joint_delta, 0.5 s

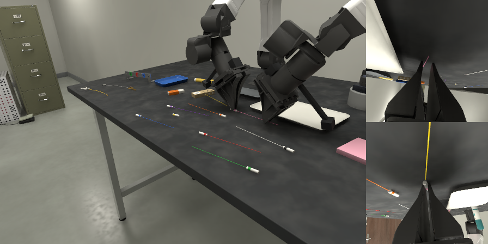R joints 6 6 126 50 54 -92, 317 -208 863, -8 58 -81, -99 -14 0, 5. L joints 52 21 113 8 70 -23, 303 -80 863, 10 -67 -74, 99 14 0, 13. Camera 767 356 1142, -40 -82 -41, -88 47 -8

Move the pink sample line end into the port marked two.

R499500500500499499499 L504499501500500503487
